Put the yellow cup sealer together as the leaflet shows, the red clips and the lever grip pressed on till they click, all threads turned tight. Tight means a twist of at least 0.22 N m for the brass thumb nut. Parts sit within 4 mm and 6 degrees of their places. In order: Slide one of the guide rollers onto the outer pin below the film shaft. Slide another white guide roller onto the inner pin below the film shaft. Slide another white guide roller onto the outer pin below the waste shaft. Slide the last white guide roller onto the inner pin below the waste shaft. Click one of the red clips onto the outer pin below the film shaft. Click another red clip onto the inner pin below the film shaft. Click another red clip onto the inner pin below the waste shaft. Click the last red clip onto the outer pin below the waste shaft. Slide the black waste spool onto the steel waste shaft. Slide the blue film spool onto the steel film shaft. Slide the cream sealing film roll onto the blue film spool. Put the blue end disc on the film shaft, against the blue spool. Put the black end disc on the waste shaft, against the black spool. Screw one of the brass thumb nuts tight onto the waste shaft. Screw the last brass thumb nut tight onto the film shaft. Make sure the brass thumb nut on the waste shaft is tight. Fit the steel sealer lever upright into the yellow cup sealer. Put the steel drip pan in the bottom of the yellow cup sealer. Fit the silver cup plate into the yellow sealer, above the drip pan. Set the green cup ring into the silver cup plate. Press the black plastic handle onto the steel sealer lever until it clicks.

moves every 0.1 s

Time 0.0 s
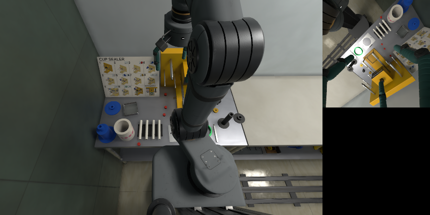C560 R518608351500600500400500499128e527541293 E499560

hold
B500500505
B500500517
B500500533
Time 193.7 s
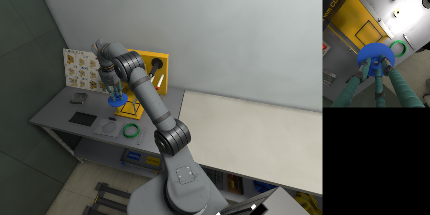C549 R437654402499600500597501474033e476574358 E469548

hold
hold
R497494503504499498500
R495487506509497495500
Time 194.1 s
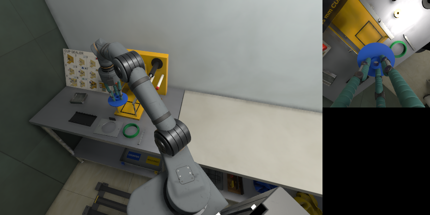C549 R437654403500600502597500475033e476574357 E469548

R492484507513496493500
R491484509514496491500
R490484510515496491500
R490486511515496491500
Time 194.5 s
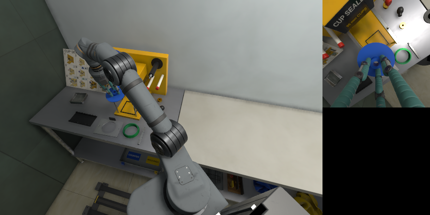C549 R433647407511597522598493480033e469572351 E469548

R490487510516495491500
R490487510516495491500
R490488510516496491500
R490489510515496491500
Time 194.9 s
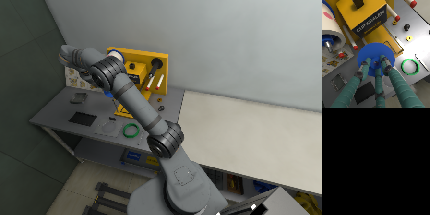C549 R429641411521587545598485484033e461572344 E469548

R490490510515495491500
R490490510515495492500
R490491510516496492500
R490493510516496491500
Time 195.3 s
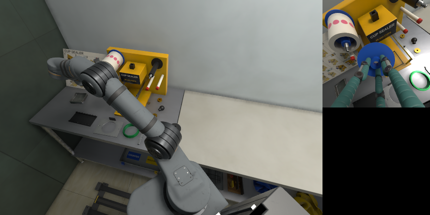C549 R425637416528571565596476486033e455575339 E469548

R489494509515495491500
R489495509515495491500
R490495510516496492500
R489496510516496492500
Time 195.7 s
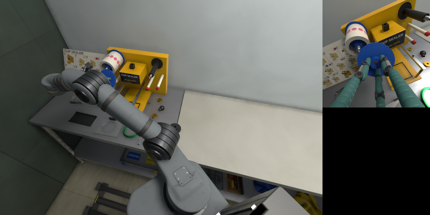C549 R420635420531550581593467485033e448580336 E469548

R489497509515495491500
R489498508515495491500
R489499509515496491500
R489501509515496491500
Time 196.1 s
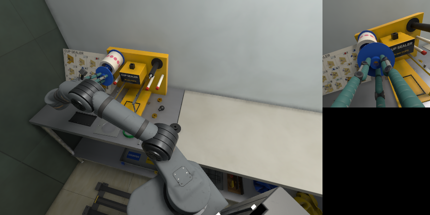C549 R415634424530526592589458483033e442589336 E469548

R489503509516495491500
R490503509515495492500
R495503512511497494500
R498503515506498497500
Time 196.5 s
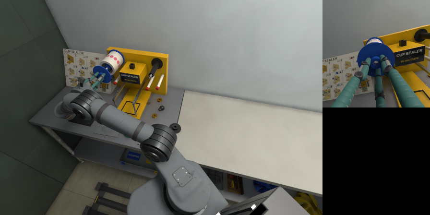C549 R412635428526503596585452478033e438601337 E469548

R501502514503499499500
R502500510
R502499505
hold
